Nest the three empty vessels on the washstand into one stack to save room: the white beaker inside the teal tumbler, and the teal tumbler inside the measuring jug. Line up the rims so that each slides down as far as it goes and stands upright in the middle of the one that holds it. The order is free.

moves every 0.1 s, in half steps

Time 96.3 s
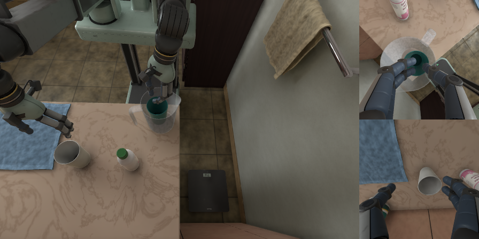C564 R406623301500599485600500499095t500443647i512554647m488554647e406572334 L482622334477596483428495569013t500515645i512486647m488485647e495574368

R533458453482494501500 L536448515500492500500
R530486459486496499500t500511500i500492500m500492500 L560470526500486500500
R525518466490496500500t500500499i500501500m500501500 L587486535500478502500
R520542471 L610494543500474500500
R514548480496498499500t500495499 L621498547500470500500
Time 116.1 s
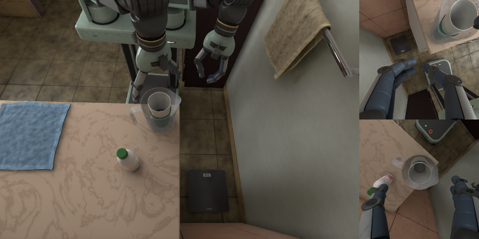C564 R485604330500600500575500566126t500425645i512574647m488574647e474553350 L525616350484596476408494539013t500515645i512486647m488485647e526570385

hold
hold
hold
hold
hold
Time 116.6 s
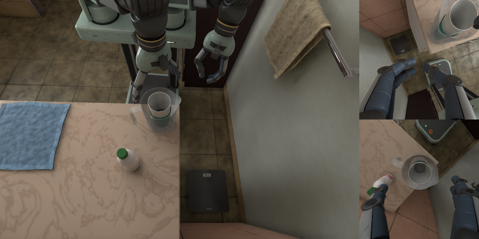C564 R485604330500600500575500566126t500425645i512574647m488574647e474553350 L525616350484596476408494539013t500515645i512486647m488485647e526570385

done
